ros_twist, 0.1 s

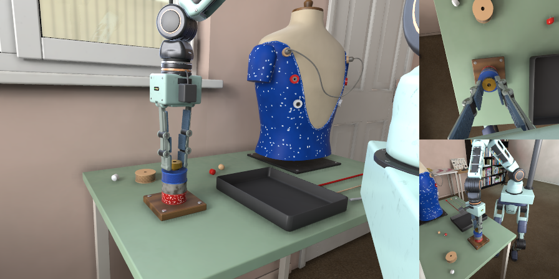R 455 -201 114, 1 1 -100, -43 -90 -1, 30. Base. Camera 155 323 286, 38 -90 -21, -92 -39 4

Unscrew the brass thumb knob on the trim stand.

twist: {linear: {x: 0.000, y: 0.000, z: 0.000}, angular: {x: 0.00, y: 0.00, z: 0.00}}
gripper: {position: 0.041}
cmd_vel: {linear: {x: 0.000, y: 0.000}, angular: {z: 0.00}}
